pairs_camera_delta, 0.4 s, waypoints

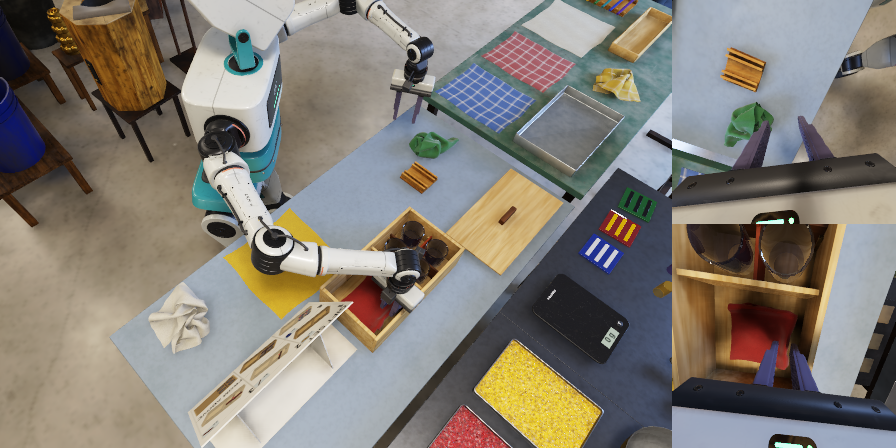R 146 230 1218, -5 53 85, 71 62 -35, 22. L 232 -362 1495, -4 54 84, -97 -23 10, 52. Base. Camera 1211, 4 -54 -84

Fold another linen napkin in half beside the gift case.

R: position x=+1 y=-46 z=-70 rotation rx=-0.6 ry=+0.5 rz=-0.3 | L: position x=+0 y=+0 z=+0
